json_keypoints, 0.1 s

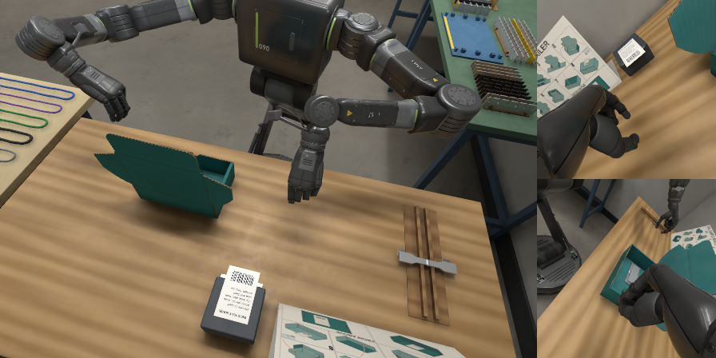R 467 -290 197, 0 0 -100, -20 98 0, 0, tips 13 41 124, 22 49 125, 4 50 125, -12 51 122, -28 53 109. L 452 234 134, 0 0 -100, -98 -19 0, 16, tips 15 -24 124, 16 -67 125, 6 -44 73, -10 -40 65, -21 -39 59. Base. Camera 853 316 762, -54 -21 -82, -43 90 5
{"right": {"points": [467.9, -289.5, 316.8, 469.5, -299.5, 196.8, 465.4, -279.9, 196.8], "thumb": [13.5, 40.8, 123.6], "index": [22.0, 49.1, 125.2], "middle": [3.8, 50.3, 124.7], "ring": [-12.4, 51.0, 121.7], "little": [-28.0, 53.2, 108.8]}, "left": {"points": [451.8, 234.2, 254.2, 434.3, 230.8, 134.1, 470.2, 237.6, 134.2], "thumb": [15.4, -24.0, 123.8], "index": [16.0, -67.4, 125.1], "middle": [6.3, -43.6, 73.0], "ring": [-9.7, -40.4, 65.2], "little": [-21.4, -39.3, 58.5]}, "base": [0.0, 0.0, 0.000]}

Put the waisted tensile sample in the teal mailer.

{"right": {"points": [467.8, -289.1, 316.9, 469.5, -299.2, 196.9, 465.4, -279.6, 196.8], "thumb": [13.8, 44.4, 122.3], "index": [22.6, 50.8, 125.1], "middle": [3.9, 49.9, 124.5], "ring": [-12.4, 51.2, 121.7], "little": [-27.9, 53.1, 108.8]}, "left": {"points": [447.0, 293.4, 253.2, 427.3, 289.4, 133.1, 467.3, 297.4, 133.2], "thumb": [14.9, -21.5, 124.3], "index": [14.6, -71.5, 125.4], "middle": [6.3, -43.7, 75.0], "ring": [-9.7, -39.5, 66.2], "little": [-21.4, -39.3, 59.5]}}
